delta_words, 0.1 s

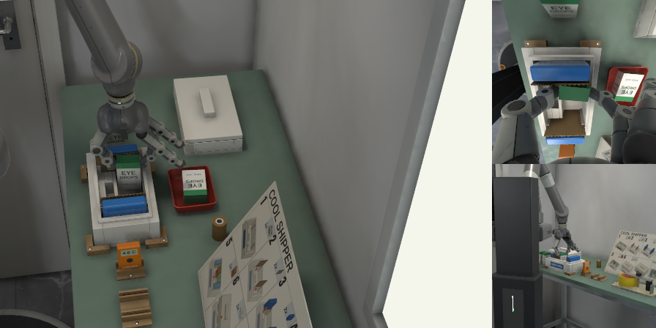R -212 1294 1361, 3 100 0, 99 -3 15, 49, tips 0 -38 176, 30 121 160, 0 35 178, -30 117 164. Base. Camera 1394, 3 69 72, 100 -4 0

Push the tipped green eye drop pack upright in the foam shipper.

R right 1 up 1 ccw 4 close 15t500508498i500492506m500487497r500494504 B500500500
